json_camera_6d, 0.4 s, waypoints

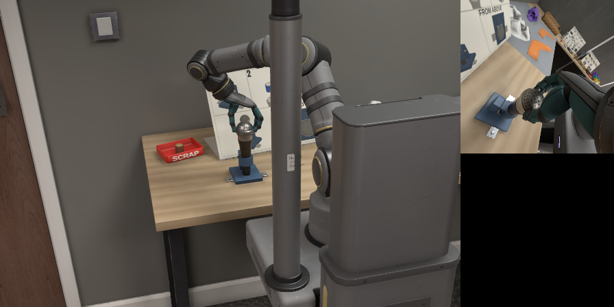R 41 -73 1464, 5 91 42, 100 -7 2, 44, tips 10 10 104, 18 67 105, 4 67 106. Base. Camera 706, -5 -91 -42
{"arm": {"position": [0.041, -0.073, 1.464], "rotation": [-0.045, -0.419, 0.907, 0.998, -0.065, 0.019], "gripper": 0.044, "thumb": [0.010, 0.010, 0.104], "index": [0.018, 0.067, 0.105], "middle": [0.004, 0.067, 0.106]}, "base": [0.000, 0.000, 0.000]}

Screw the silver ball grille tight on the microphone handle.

{"arm": {"position": [0.040, -0.073, 1.464], "rotation": [-0.208, -0.403, 0.891, 0.977, -0.133, 0.168], "gripper": 0.048, "thumb": [0.010, 0.008, 0.104], "index": [0.018, 0.068, 0.105], "middle": [0.004, 0.069, 0.106]}, "base": [0.000, 0.000, 0.000]}
